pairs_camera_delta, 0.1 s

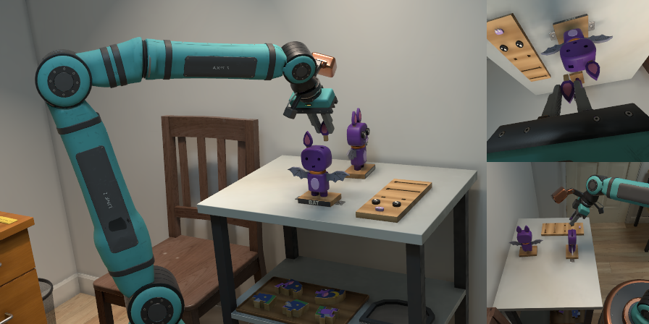R 215 -90 1747, 38 68 63, -83 -4 56, 24. Camera 642, -10 -95 -28

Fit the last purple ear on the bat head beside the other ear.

position x=-11 y=+8 z=+7 rotation rx=+0.2 ry=-0.2 rz=+0.2 grip=-24
